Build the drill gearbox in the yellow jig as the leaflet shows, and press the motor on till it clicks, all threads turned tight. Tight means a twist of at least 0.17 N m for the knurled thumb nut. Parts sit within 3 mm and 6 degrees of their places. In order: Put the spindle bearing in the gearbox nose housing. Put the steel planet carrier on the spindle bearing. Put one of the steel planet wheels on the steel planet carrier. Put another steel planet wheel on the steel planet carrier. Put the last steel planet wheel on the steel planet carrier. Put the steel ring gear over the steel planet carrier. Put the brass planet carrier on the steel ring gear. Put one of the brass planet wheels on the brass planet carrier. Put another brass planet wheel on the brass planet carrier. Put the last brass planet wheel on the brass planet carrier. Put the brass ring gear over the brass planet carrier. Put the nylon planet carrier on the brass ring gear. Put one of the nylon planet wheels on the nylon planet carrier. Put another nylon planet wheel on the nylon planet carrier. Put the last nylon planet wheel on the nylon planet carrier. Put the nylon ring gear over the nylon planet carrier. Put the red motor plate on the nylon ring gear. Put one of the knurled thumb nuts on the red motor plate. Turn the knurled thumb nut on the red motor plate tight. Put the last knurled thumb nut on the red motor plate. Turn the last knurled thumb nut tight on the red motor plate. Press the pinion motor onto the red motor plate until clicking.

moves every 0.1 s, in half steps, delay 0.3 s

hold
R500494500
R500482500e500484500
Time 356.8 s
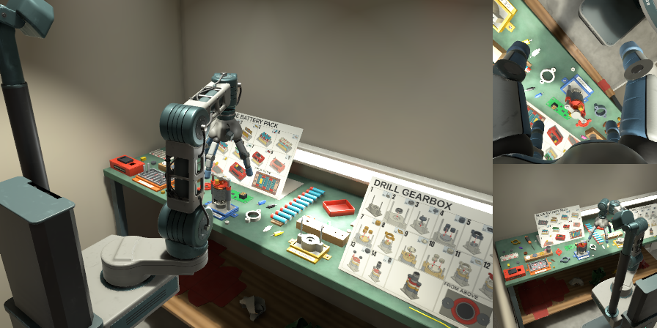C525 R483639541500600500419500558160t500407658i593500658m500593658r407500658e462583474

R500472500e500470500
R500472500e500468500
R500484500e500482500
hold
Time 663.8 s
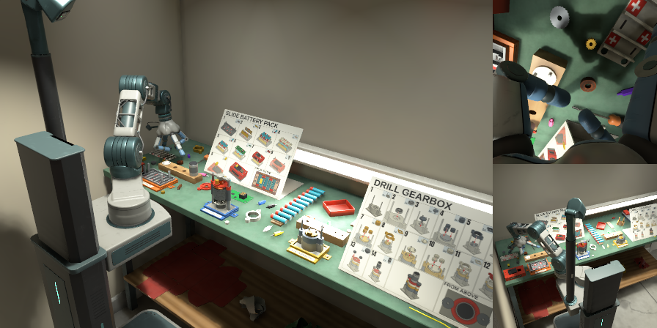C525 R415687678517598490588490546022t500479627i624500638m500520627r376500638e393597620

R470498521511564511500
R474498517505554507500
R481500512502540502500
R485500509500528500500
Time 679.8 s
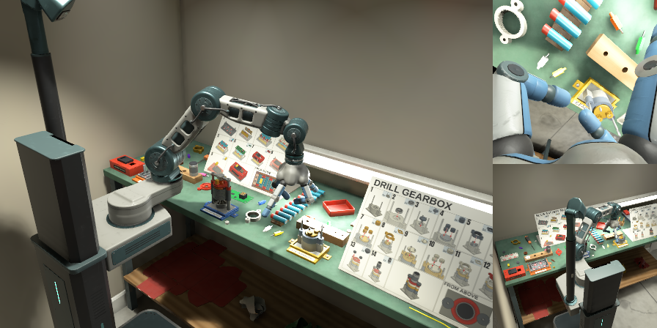C525 R536673536501600500573499432022t500480627i624500638m500520627r376500638e470592554

R454506554500438502500
R466506541500454502500
R475504528500468502500
R486502515500484502500
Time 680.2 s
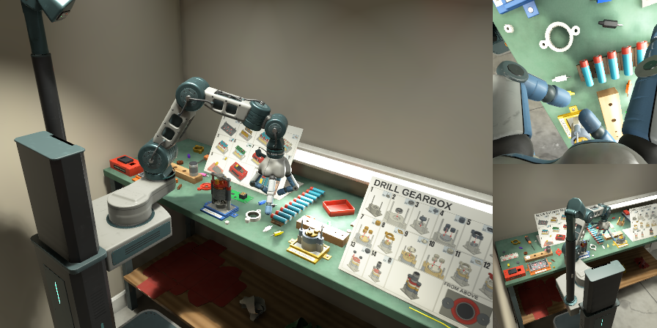C525 R523674551501600500599499484022t500480627i624500638m500520627r376500638e457587564

R495500506500494500500
R500500500
hold
hold
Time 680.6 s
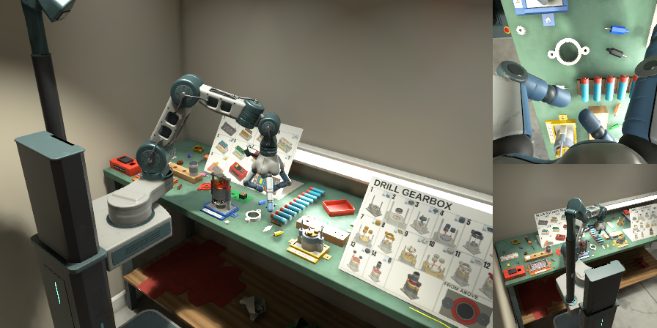C525 R519675556500600500600500504022t500480627i624500638m500520627r376500638e452585567

R502500500
R504500502
R506498505
R507498509
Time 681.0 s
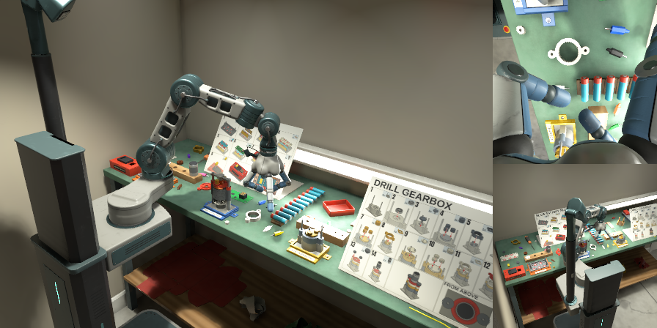C525 R519675556500600500600500505022t500480627i624500638m500520627r376500638e452585567

R511498513e513492495
R513498515e515488493
R515498512e515488489
R513498513e516488485
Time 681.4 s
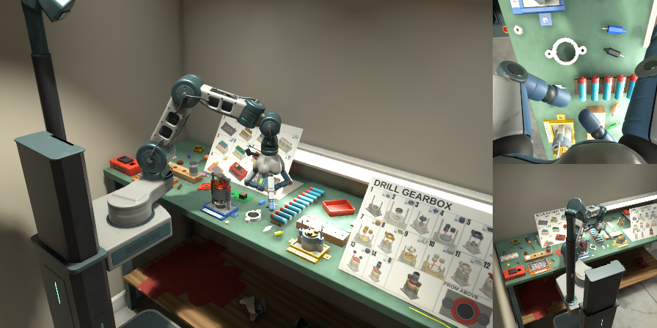C525 R520675557500600500600500504022t500480627i624500638m500520627r376500638e452586567

R513498511e516488482
R511498507e512490477
R506498505e511490473
Re507490469
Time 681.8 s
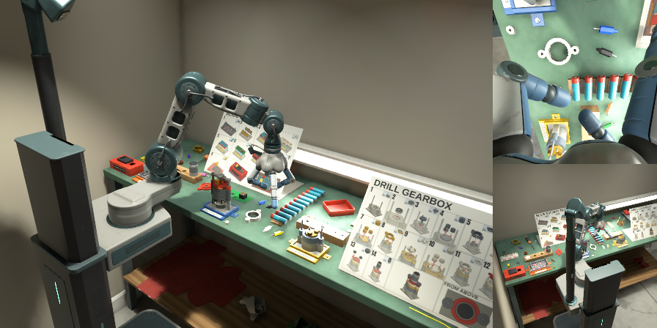C525 R523675560500600499600500504022t500480627i624500638m500520627r376500638e455583565

R498500496e504490464
R495502491e500490460
R489502491e498492460
R487500489e494494461
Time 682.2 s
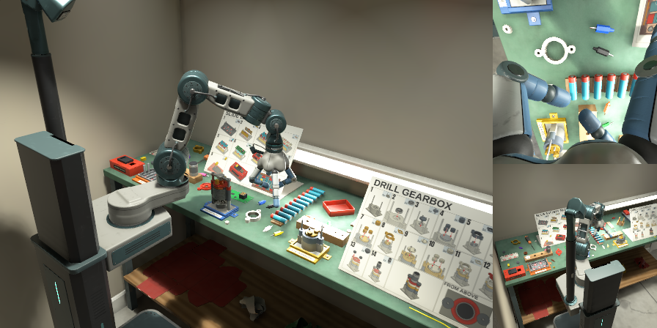C525 R524674561500600499600500504022t500480627i624500638m500520627r376500638e457581560

R485500486e492494463
R485502486e493496465
R485502488e493496469
R489502491e494498475
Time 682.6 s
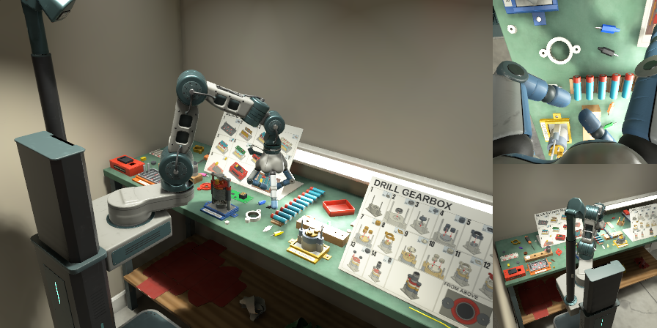C525 R522675559500600499600500504022t500480627i624500638m500520627r376500638e457579552

R493500493e496498483
R494502495e499500492
hold
hold
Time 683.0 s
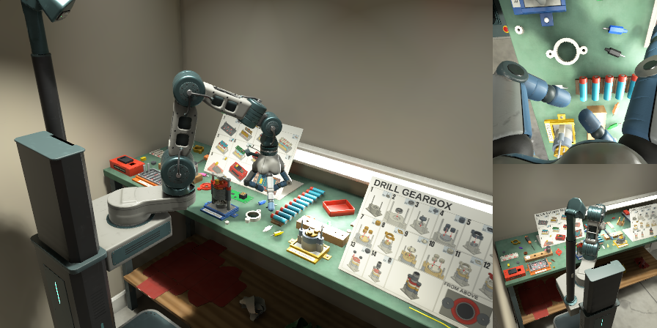C525 R519675556500600499600500504022t500480627i624500638m500520627r376500638e455578545

hold
B498500500
B488500500
B472500500
B459500501
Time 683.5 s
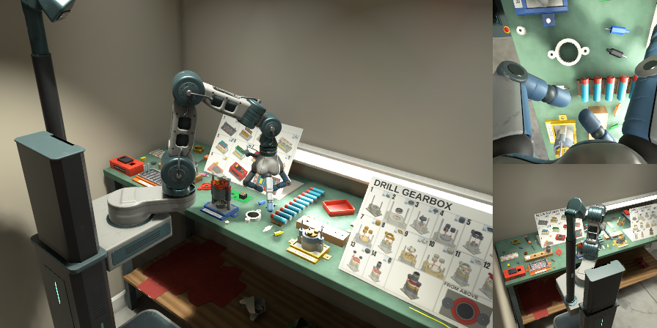C525 R519675556500600500600500504022t500480627i624500638m500520627r376500638e455578544

B455500501
B459500501
B471500500
R502500502 B487500500
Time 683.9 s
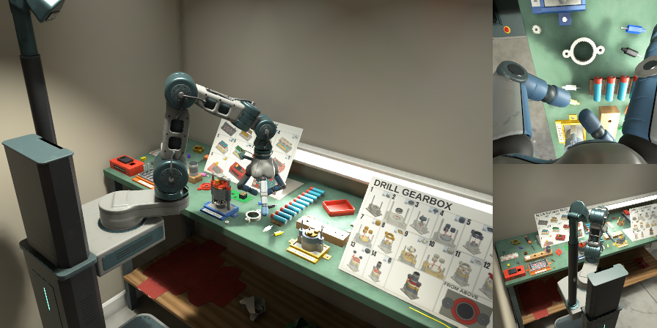C525 R512675548500600499600500504022t500480627i624500638m500520627r376500638e448578536

hold
hold
hold
hold
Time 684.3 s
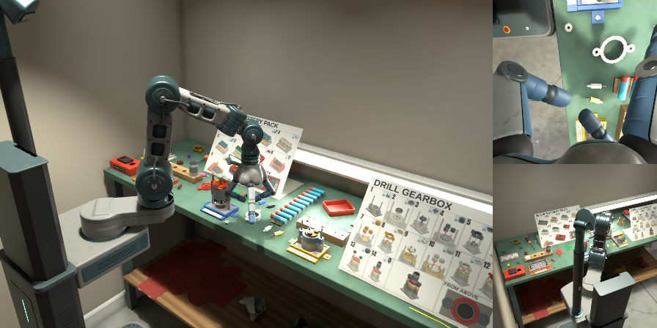C525 R503675537501600500600499505022t500480627i624500638m500520627r376500638e440578526

hold
hold
hold
R491490513500498500500
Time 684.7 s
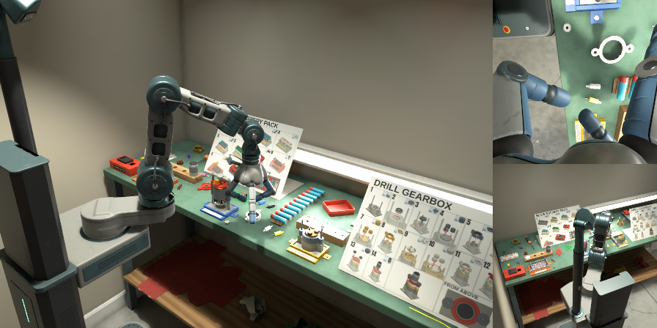C525 R504675538500600500600500505022t500480627i624500638m500520627r376500638e440578526

R481478526500496500500
R465466543500494500500
R454462552500492500500
R441460562500488500500
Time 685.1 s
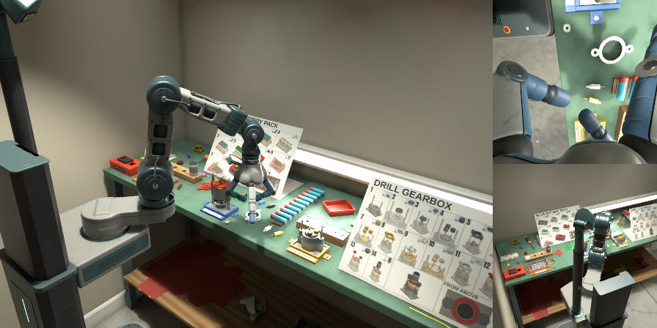C525 R503675539500600500600500505022t500480627i624500638m500520627r376500638e439578527

R431460569500484502500
R420466572500480502500
R414474572500478502500
R412486569500474502500
